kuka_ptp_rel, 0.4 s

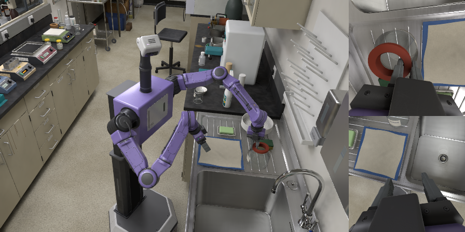R joints 48 18 138 126 -76 -140 78, 427 -1 225, 34 37 -86, 74 -68 0, 69. L joints 113 32 47 72 -42 -77 -30, 628 266 118, 9 2 -100, -98 -17 -9, 19. Torso joints 827. Base. Camera 866 -1101 1233, -41 71 -58, 85 52 4

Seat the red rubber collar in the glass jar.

R: PTP_REL {A1 0.09, A2 0.16, A3 -0.08, A4 0.34, A5 0.19, A6 -0.05, A7 0.33}
L: PTP_REL {A1 -1.91, A2 -1.91, A3 0.78, A4 -4.99, A5 4.94, A6 -4.88, A7 -1.77}
L: GRIP(0.3)
